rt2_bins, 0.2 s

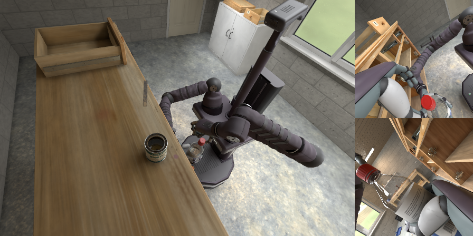R 386 200 107, -89 45 -2, 45 89 0, 24, tips 15 24 137, 20 67 139, 4 60 139, -13 64 135, -28 80 120. L 416 190 289, 2 -6 -100, -27 96 -6, 60, tips 15 -5 139, 24 -79 140, 6 -80 141, -9 -32 70, -22 -32 63. Camera 770 497 973, -34 -52 -79, -90 43 10

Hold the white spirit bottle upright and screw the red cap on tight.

0 128 128 128 128 128 128 235 128 128 128 128 128 128 128 128 128 128 128 128 128 128 128 127 128 129 129 129 144 121 128 128 128 128 128 128 128 128 128 128 128 128 128 128 128
